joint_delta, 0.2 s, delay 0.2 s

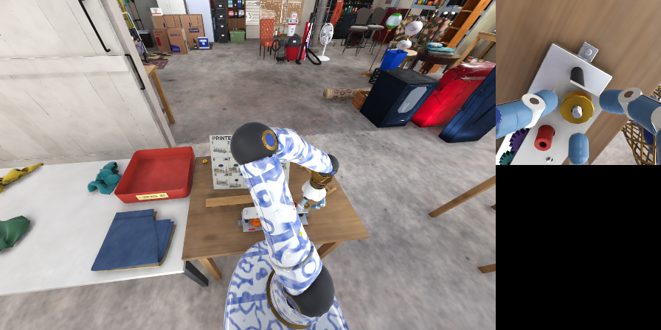R joints -34 43 -76 130 55 53 102, 357 -160 126, -1 -1 -100, -100 0 1, 40, tips 0 -28 147, 24 14 147, -24 14 146. Torso joints 595. Base. Camera 19 142 778, 68 -8 -73, -11 -99 0

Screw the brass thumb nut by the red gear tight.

R558397601501392411075501t500500500i500500500m500500500 B500500500
